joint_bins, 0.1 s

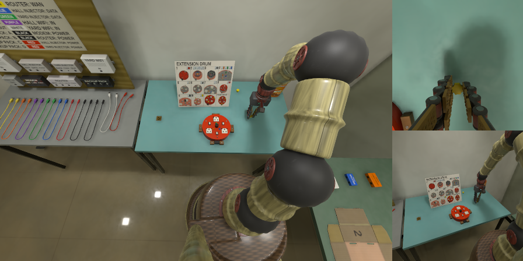R joints 20 15 36 94 -1 34 -9, 531 -185 45, 1 -1 -100, -18 -98 1, 17. Torso joints 72. Base. Camera 40 184 856, 45 -4 -89, -8 -100 0

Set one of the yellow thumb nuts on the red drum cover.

128 124 127 130 128 130 117 15 128 128 128 128
